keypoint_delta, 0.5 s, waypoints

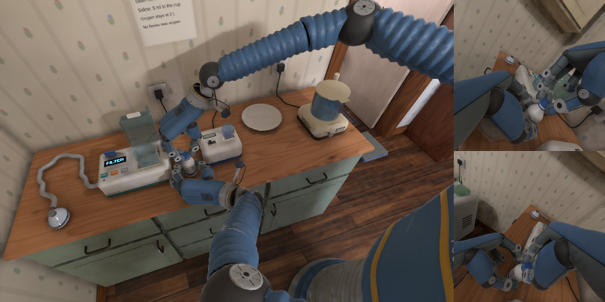R -185 658 538, 1 100 1, -95 1 -32, 15, tips 27 54 197, 41 97 199, 11 93 198, -18 68 90. L -183 735 524, -34 36 87, 93 0 37, 41, tips 26 -40 198, 42 -107 200, 11 -107 199, -19 -69 90. Camera 1590, -3 77 63, 100 4 0

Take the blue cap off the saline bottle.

R500500502481500499520499492t502522493i498489497m500492497r500500500 L500501500485500495513500506t499483496i499511498m499508497r500500500
